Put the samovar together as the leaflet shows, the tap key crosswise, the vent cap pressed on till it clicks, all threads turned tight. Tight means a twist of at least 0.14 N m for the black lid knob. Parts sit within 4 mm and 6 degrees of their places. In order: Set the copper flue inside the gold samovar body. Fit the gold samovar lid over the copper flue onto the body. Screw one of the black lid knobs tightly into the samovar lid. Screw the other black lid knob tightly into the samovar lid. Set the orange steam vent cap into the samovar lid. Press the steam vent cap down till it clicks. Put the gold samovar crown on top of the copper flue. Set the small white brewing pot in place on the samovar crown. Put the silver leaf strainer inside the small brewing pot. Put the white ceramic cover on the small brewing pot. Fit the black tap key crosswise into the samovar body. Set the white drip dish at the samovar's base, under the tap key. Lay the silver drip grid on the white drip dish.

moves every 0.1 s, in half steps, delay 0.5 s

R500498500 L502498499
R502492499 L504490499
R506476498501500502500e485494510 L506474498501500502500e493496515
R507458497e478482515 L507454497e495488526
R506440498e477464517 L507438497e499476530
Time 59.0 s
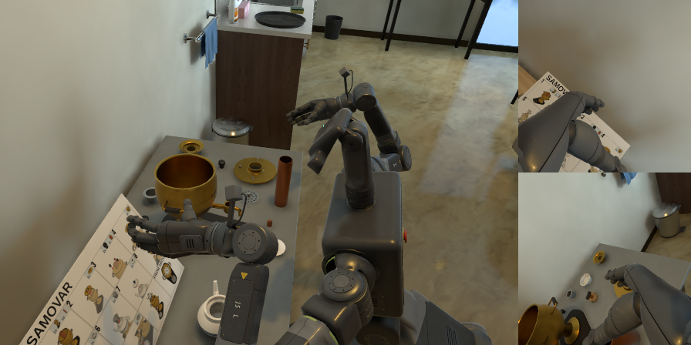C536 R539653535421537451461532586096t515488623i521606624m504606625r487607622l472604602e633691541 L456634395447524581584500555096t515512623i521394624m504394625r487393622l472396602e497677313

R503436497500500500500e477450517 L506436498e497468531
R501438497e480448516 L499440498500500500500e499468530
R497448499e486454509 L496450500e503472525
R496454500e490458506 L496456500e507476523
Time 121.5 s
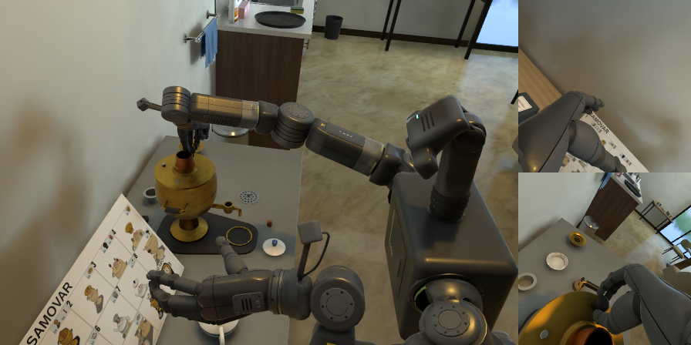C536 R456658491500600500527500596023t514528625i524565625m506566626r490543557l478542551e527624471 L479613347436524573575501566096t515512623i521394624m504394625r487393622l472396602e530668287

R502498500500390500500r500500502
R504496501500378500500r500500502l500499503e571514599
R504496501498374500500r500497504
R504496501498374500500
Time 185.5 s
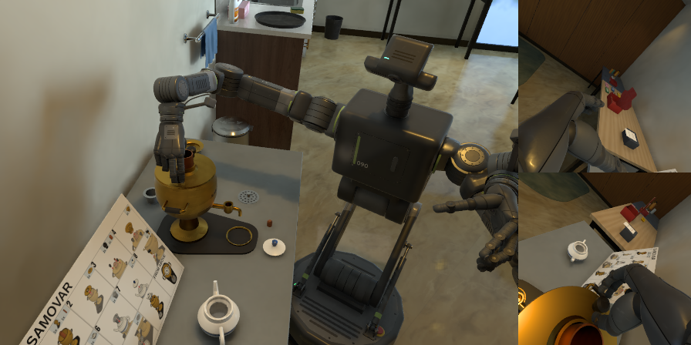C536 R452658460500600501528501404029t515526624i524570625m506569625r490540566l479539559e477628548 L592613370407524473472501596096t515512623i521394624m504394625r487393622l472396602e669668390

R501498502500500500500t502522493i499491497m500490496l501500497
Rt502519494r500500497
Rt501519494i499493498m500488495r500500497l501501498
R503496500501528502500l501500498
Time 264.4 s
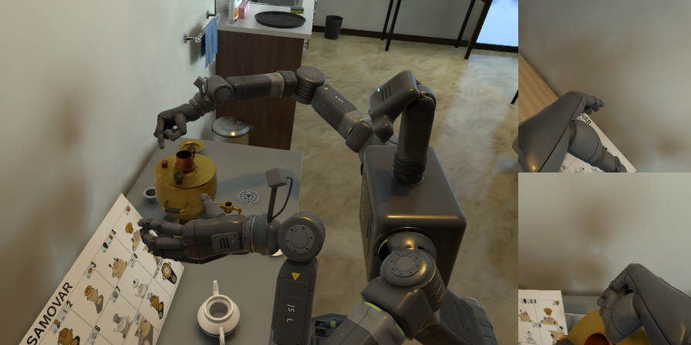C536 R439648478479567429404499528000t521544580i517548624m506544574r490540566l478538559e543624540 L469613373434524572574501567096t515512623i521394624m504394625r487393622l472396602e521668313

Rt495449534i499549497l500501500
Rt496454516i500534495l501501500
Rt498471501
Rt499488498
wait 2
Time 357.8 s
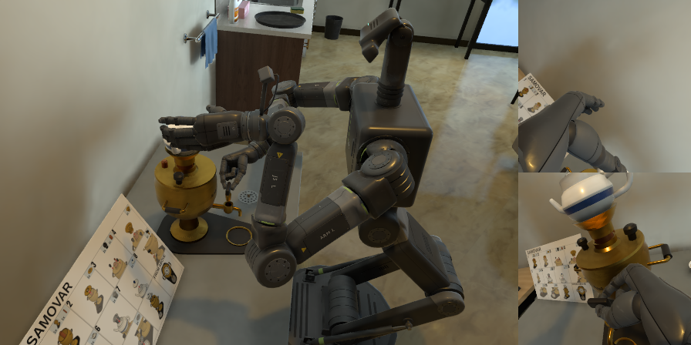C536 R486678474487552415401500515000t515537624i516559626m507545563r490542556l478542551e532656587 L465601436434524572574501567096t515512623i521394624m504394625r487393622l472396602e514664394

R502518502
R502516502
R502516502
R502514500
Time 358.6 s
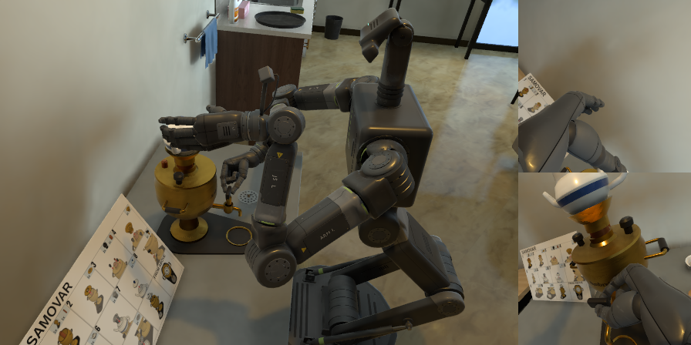C536 R486682474484552416402500518000t515537624i516559626m507545563r490543556l478542551e534661586 L465601436434524572574501567096t515512623i521394624m504394625r487393622l472396602e514664394

hold
R502504502
R500510502
R500514502e502504500
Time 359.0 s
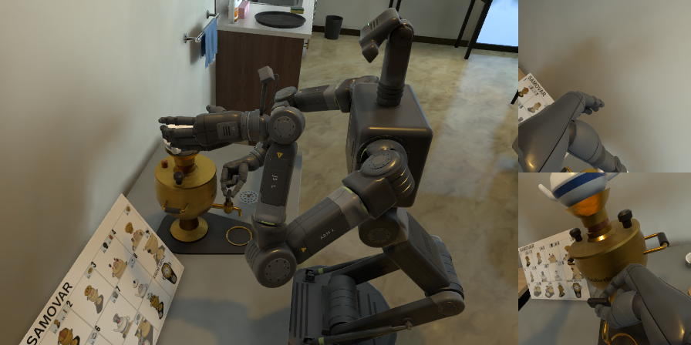C536 R486685474484552416402500518000t515537624i516559626m507545563r490543556l478542551e535663586 L465601436434524572574501567096t515512623i521394624m504394625r487393622l472396602e514664394

R500514502e500502500
Re500502500
Rt502511497i502489496
Rt501504499i501496499
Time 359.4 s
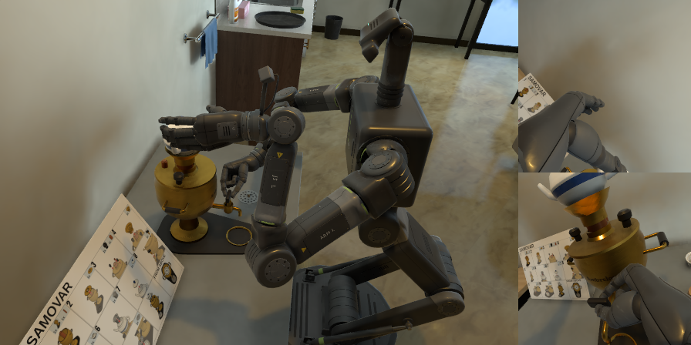C536 R486686474484552416402500518000t515537624i516559626m507545563r490543556l478542551e535664586 L465601436434524572574501567096t515512623i521394624m504394625r487393622l472396602e514664394

Rt500499500i500501500
Rt500499500
Rt500498500i499502500
Rt500498500i499502500
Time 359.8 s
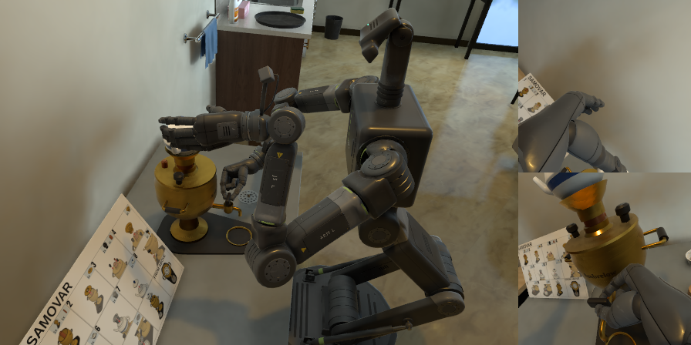C536 R486688474484552416402500518000t515537624i516559626m507545563r490543556l478542551e535664586 L465601436434524572574501567096t515512623i521394624m504394625r487393622l472396602e514664394

Rt500495500i499505500m500500502r500499501l500499501
Ri500503500m500501504r500499502l500500503
Rm500499506r500498506l500499503
Rm500497506r500499504l501497504
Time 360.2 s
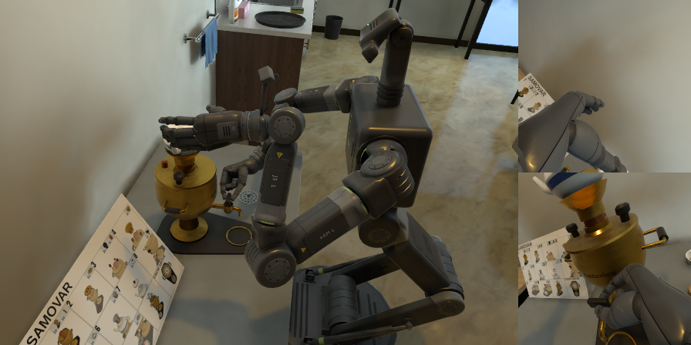C536 R486688474484552416402500518003t515535625i516560626m507545563r490543556l478542551e535664586 L465601436434524572574501567096t515512623i521394624m504394625r487393622l472396602e514664394

Rm500499506l501498505
Rm499500505r500498503l500500503
Rm499500502r500498503l500501503
R504492509m500500502r500499503l500500502
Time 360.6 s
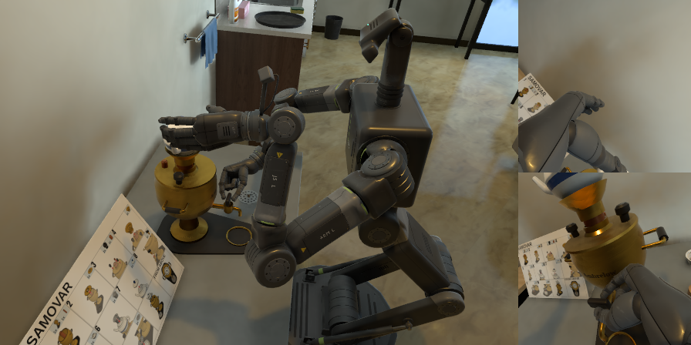C536 R486688474484552416402500518010t515530625i515564626m507545566r490542557l478541553e535664586 L465601436434524572574501567096t515512623i521394624m504394625r487393622l472396602e514664394

R506484521m500500501r500500502
R510472541
R513464554r500501501
R514456569r500501501e535450562
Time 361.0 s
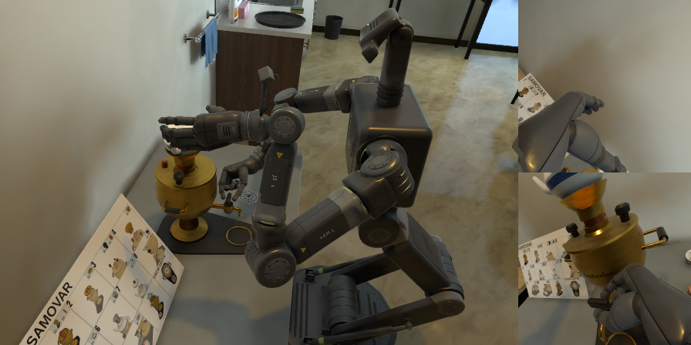C536 R486688474484552416402500518009t515530625i515564626m506544573r490540562l478539558e535664586 L465601436434524572574501567096t515512623i521394624m504394625r487393622l472396602e514664394

R514454569r500501501e537444562
R510468549
R506486521
R503496504
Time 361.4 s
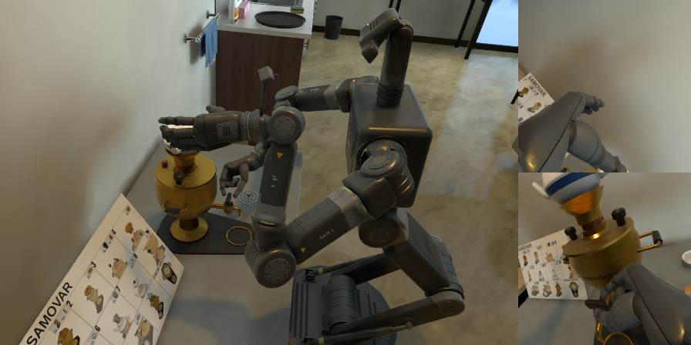C536 R487685479484552416402500518009t515530625i515564626m506543574r490539565l478539559e538661592 L465601436434524572574501567096t515512623i521394624m504394625r487393622l472396602e514664394

hold
hold
R493482524506498499500
R484464550512498498500
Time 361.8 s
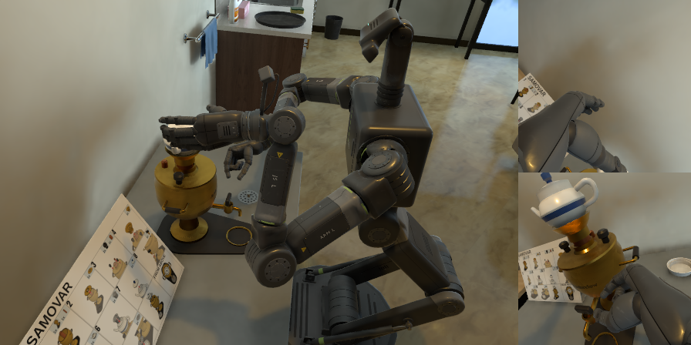C536 R489678489484552416402500518009t515530625i515564626m506543574r490540566l478539559e543653600 L465600436434524572574501567096t515512623i521394624m504394625r487393622l472396602e514664394

R469450576516496499500
R460452586518496496500t500498500i500501500
R447462588518496496500t500493500i500507500
R435476583516496499500t500487500i500513500e518426519
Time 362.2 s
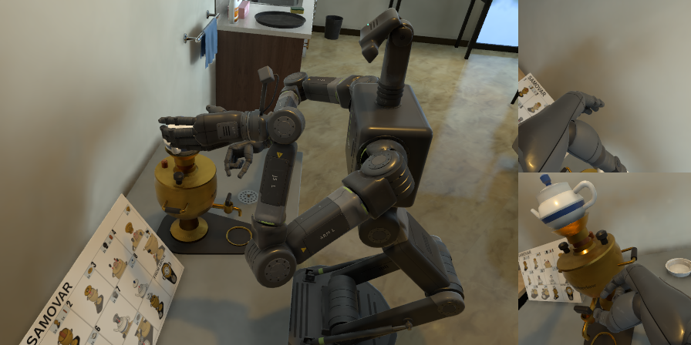C536 R489678490484552416402500518009t515530625i515564626m506543574r490540566l478539559e544652601 L465601436434524572574501567096t515512623i521394624m504394625r487393622l472396602e514664394

R425502574516498499500t500483500i499517500
R418526568514498499500t500482500i499518500
R422548559514498497500t500482500i500518500
R428560556512498498500t500482499i500517499
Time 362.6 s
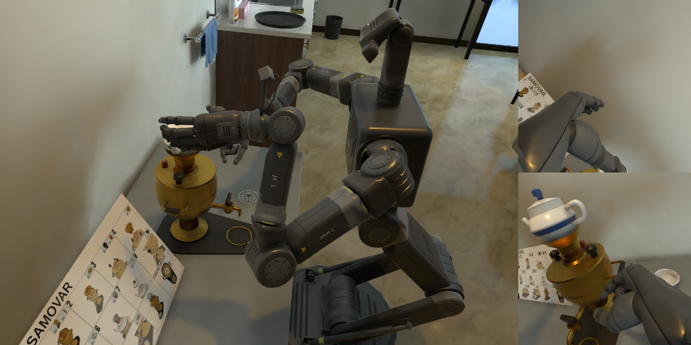C536 R482670504487561422401500516010t515529625i516565626m506543574r490540566l478539559e549636608 L465600436434524572574501567096t515512623i521394624m504394625r487393622l472396602e514664394

R432568555512498500500t500482498i500517498e467492476
R436572558512498500500t500486498i500512498e467492476
R439572559510498500500
R442572565510500498500
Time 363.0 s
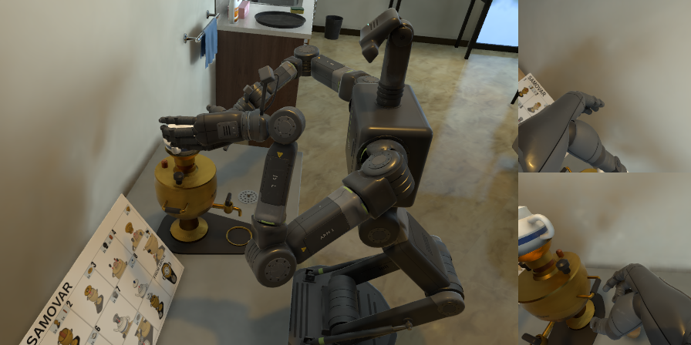C536 R468672518490568427401500514039t515510625i515585626m506543574r490540566l478539559e548628608 L465601436434524572574501567096t515512623i521394624m504394625r487393622l472396602e514664394

R440566567508500500500
R441564571508500500500
R440560574506498501500
R438554576
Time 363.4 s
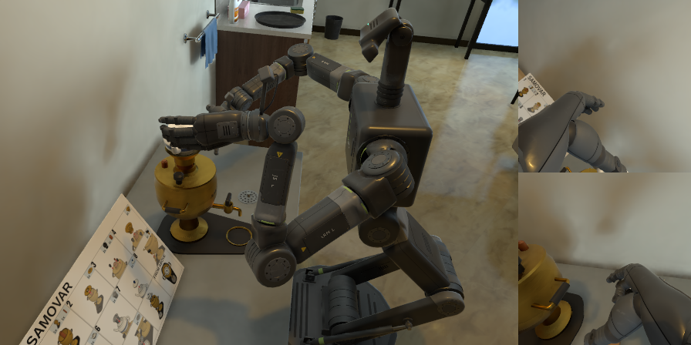C536 R455686529492573433401500512070t515489623i515605624m506543574r490540566l478539559e542627604 L465600436434524572574501567096t515512623i521394624m504394625r487393622l472396602e514664394

R439546572504500501500
R445538560
R465522538502500502500
hold
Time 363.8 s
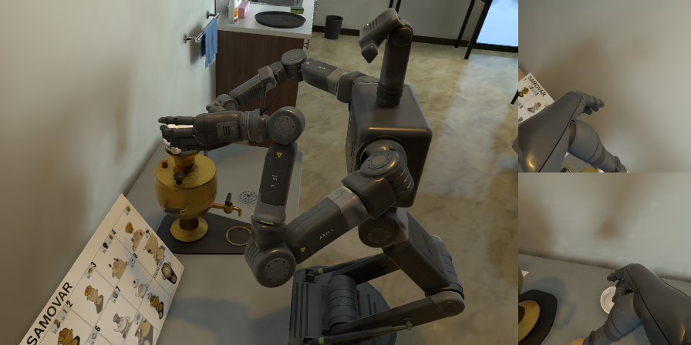C536 R443699542492577436401500512072t515488623i515605624m506543574r490540566l478539559e538639600 L465601436434524572574501567096t515512623i521394624m504394625r487393622l472396602e514664394

hold
hold
hold
hold
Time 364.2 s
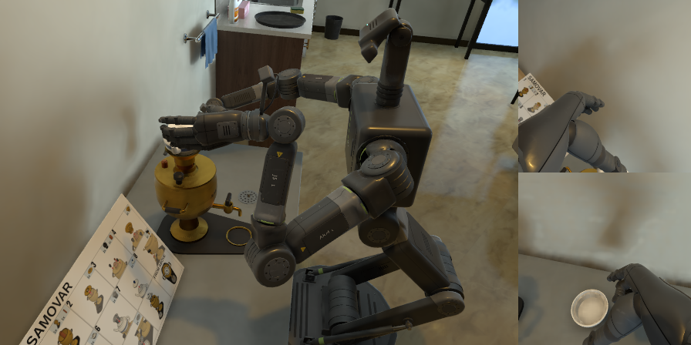C536 R432708555493578438401500511072t515488623i515605624m506543574r490540566l478539559e534651592 L465600436434524572574501567096t515512623i521394624m504394625r487393622l472396602e514664394

hold
R500496498
hold
R502496498
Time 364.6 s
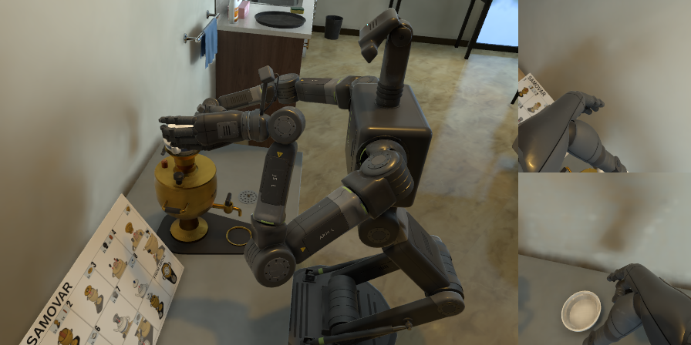C536 R431708556493578438401500511072t515488623i515605624m506543574r490540566l478539559e534651592 L465600436434524572574501567096t515512623i521394624m504394625r487393622l472396602e514664394

hold
hold
hold
hold
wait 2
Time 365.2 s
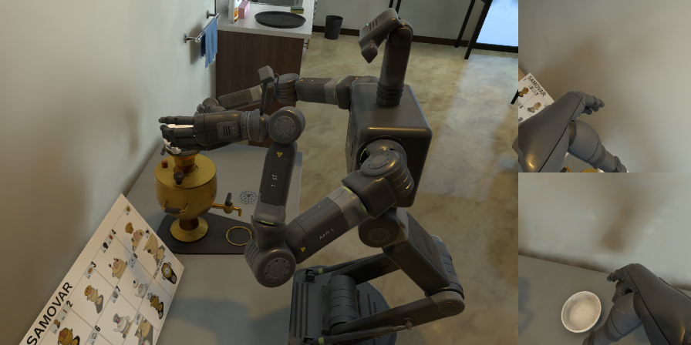C536 R431708555493578438401500511072t515488623i515605624m506543574r490540566l478539559e534651592 L465600436434524572574501567096t515512623i521394624m504394625r487393622l472396602e514664394

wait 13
R501500496
R500518482
R499540467
R499552457
R498550460
R497540466
R500532471t500502501i500498501
R500522480
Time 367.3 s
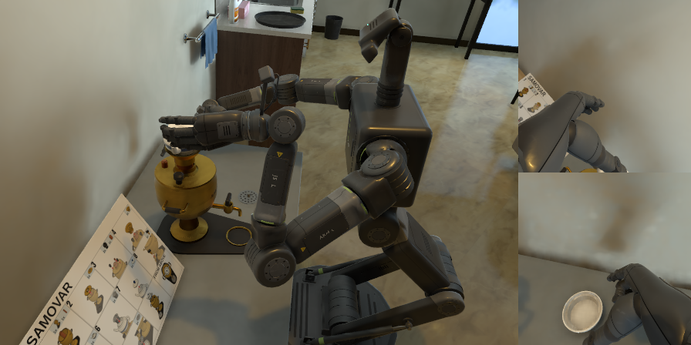C536 R431712553493578438401500511072t515488623i515605624m506543574r490540566l478539559e533653590 L465600436434524572574501567096t515512623i521394624m504394625r487393622l472396602e514664394

R501516485
R501508494
hold
hold
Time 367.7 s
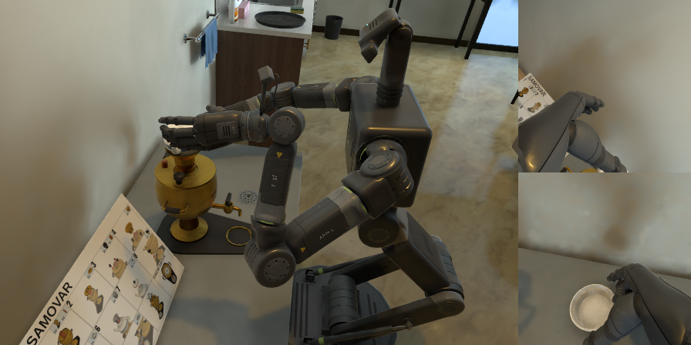C536 R430720546493578438401500511072t515488623i515605624m506543574r490540566l478539559e531658585 L465601436434524572574501567096t515512623i521394624m504394625r487393622l472396602e514664394

Rt500502501i500495501
Rt500504501i500493501
Rt500505501i500493501
Rt500505500i500495500
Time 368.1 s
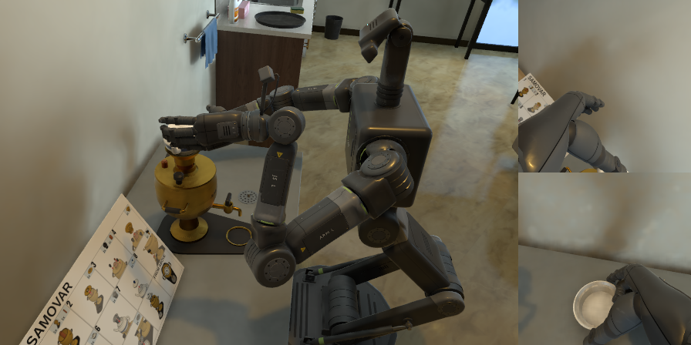C536 R430723544493578438401500511069t515490624i515603624m506543574r490540566l478539559e530660583 L465600436434524572574501567096t515512623i521394624m504394625r487393622l472396602e514664394

Ri500496500
Rt500499500i500501500
Rt500502501i500495501m500500499r500500499
Rt500510502i500488501m500500497r500500497l501500497
Rt501517502i501483501
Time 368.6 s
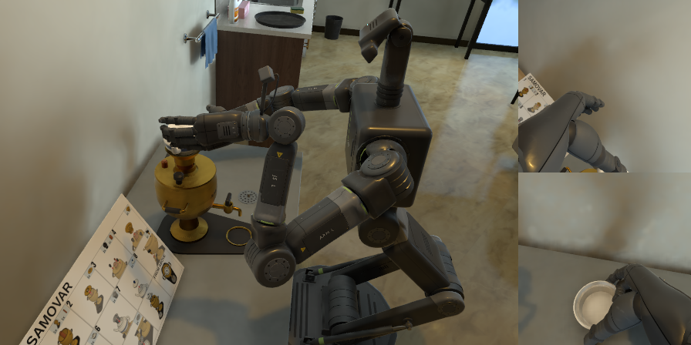C536 R430723544493578438401500511061t515494625i515596626m506543574r490540566l478539559e530660583 L465601436434524572574501567096t515512623i521394624m504394625r487393622l472396602e514664394

Rm500500497r500500497
R502496498m500500497r500500497l501501498
R502486498t500513501m500500497l501501498e496486503
R502476500m500500497r500500497l501501498
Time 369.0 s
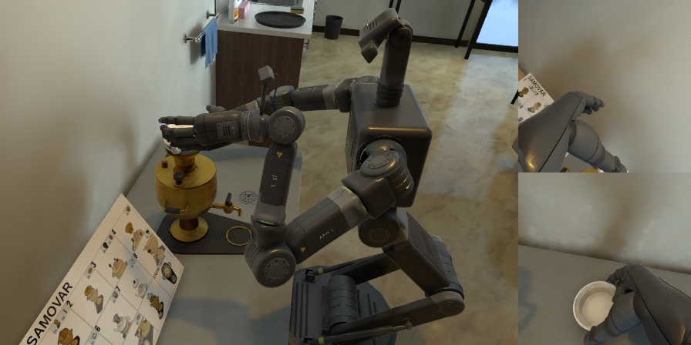C536 R430723544493578438401500511058t515495625i515593626m506544573r490540565l478539559e530660583 L465600436434524572574501567096t515512623i521394624m504394625r487393622l472396602e514664394

R500458502m500500497r500500497l500500498
R502448502
R502432500m500500497r500501497l500500498
R502432500
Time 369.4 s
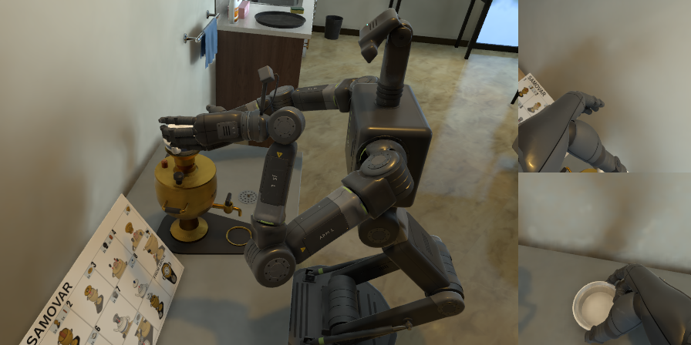C536 R430723544493578438401500511056t515497625i515592626m506544569r490540561l479540555e530659583 L465601436434524572574501567096t515512623i521394624m504394625r487393622l472396602e514664394

R502450500
R502476500t501513502m500501498r499501499l500501499
hold
hold
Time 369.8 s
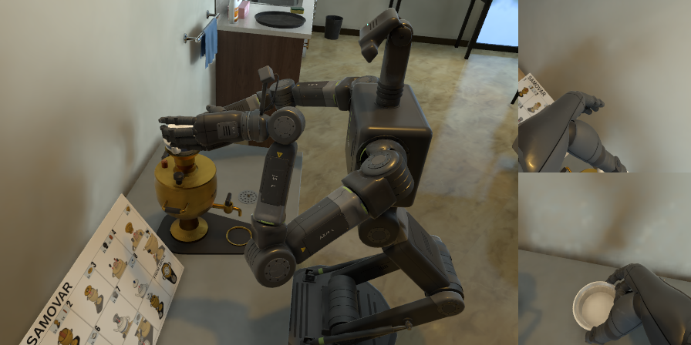C536 R430714544493578438401500511056t514497625i515592626m506544566r491540558l479540553e530653587 L465600436434524572574501567096t515512623i521394624m504394625r487393622l472396602e514664394

Rr500502499l500501499
R515488495
R540472488e517456535
R566460472
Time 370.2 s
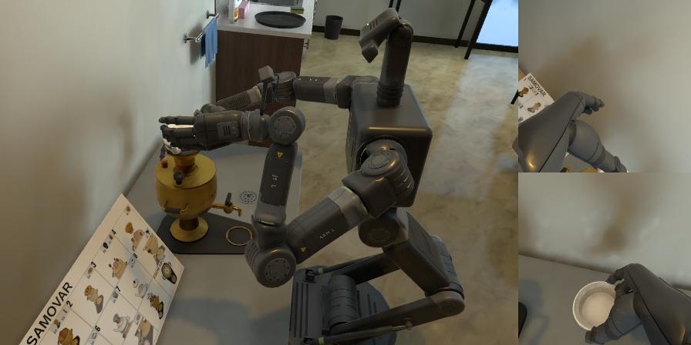C536 R430708544493578438401500511056t514497625i515592626m506544563r490542557l479541552e531649589 L465601436434524572574501567096t515512623i521394624m504394625r487393622l472396602e514664394

R585458456
R585468448
R570480453e504420507
R556490456
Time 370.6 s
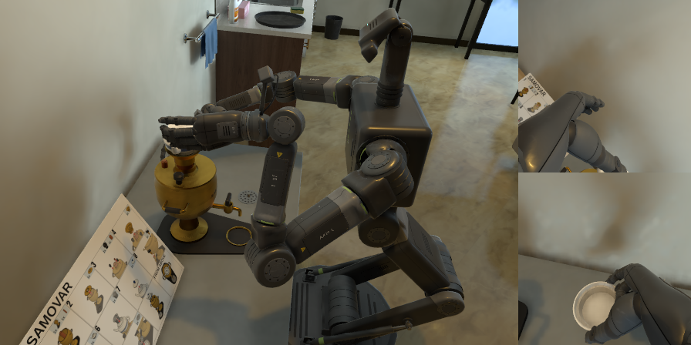C536 R432706543493578438401500511056t514497625i515592626m506545563r490543556l478542551e532646592 L465601436434524572574501567096t515512623i521394624m504394625r487393622l472396602e514664394

R548496457
R552500455500500498500
R562502442t502513501
R572508424
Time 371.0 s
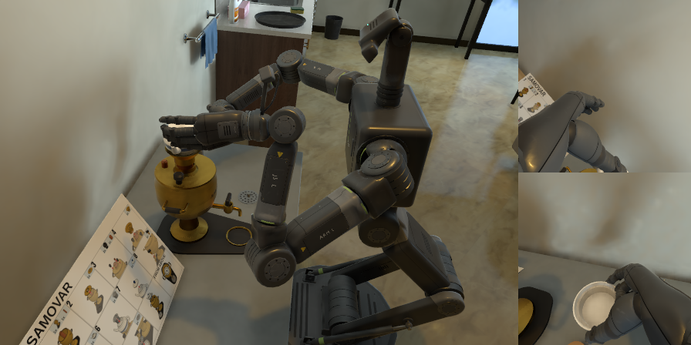C536 R447700535492578438401499511056t514497625i515592626m506545563r490543556l478542551e535628598 L465600436434524572574501567096t515512623i521394624m504394625r487393622l472396602e514664394

R578516415
R576522413
R574528411
R571532410
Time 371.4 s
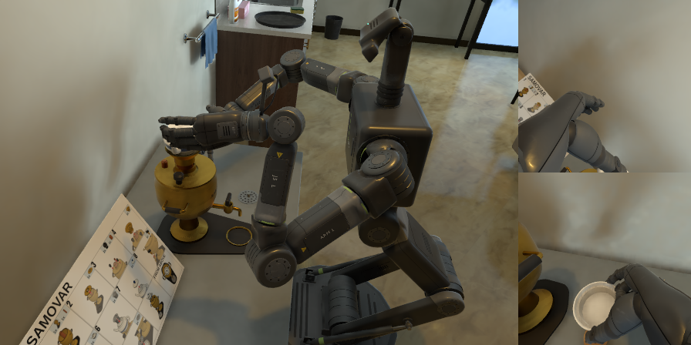C536 R456700526493578438401500511056t515497625i515592626m506545563r490543556l478542551e540635601 L465600436434524572574501567096t515512623i521394624m504394625r487393622l472396602e514664394

R569534408e487566464
R569532408e483564457
R566532405e481564447
R562528406e481562438
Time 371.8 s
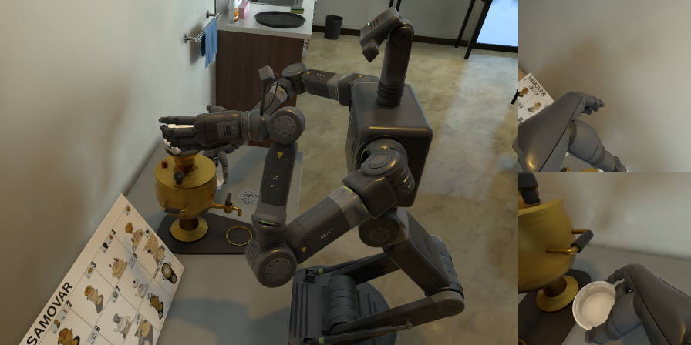C536 R471705510493578438401500511056t515497625i515592626m506545563r490543556l478542551e542648600 L465600436434524572574501567096t515512623i521394624m504394625r487393622l472396602e514664394

R555524409e481558435
R548518417e481550437
R538512427e484540440
R529508443e486530450
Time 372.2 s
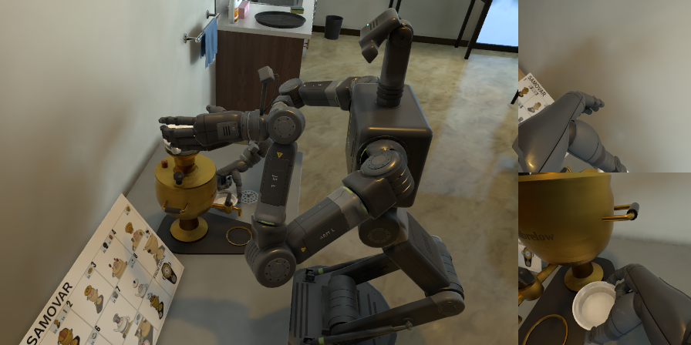C536 R483711492493578438401500511056t515498625i515592626m506545563r490543556l478542551e539661592 L465601436434524572574501567096t515512623i521394624m504394625r487393622l472396602e514664394

R516504468e492516471
Re498508488
hold
hold
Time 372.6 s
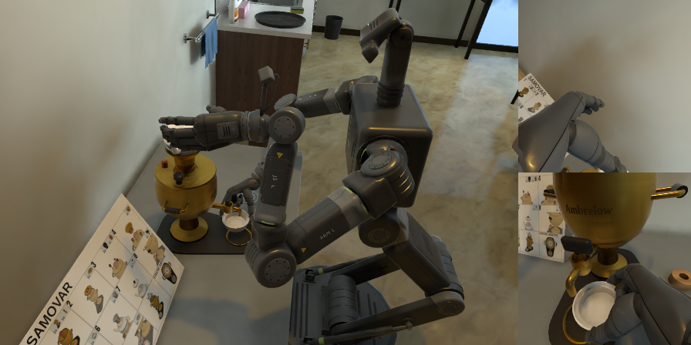C536 R492716476493578438401500511056t515498625i515592626m506545563r490543556l478542551e536671580 L465601436434524572574501567096t515512623i521394624m504394625r487393622l472396602e514664394

R502496502
hold
R502500502498500500500
R501508504493500504500
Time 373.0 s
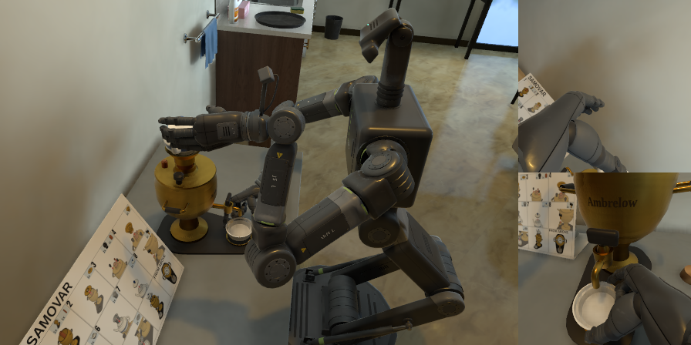C536 R494716472493578438401500511056t515498625i515592626m506545563r490543556l478542551e535673577 L465601436434524572574501567096t515512623i521394624m504394625r487393622l472396602e514664394

R501516506491502504500
R503518505
R502514502496500501500t500513502
R502512502
R502510502e500500500
hold
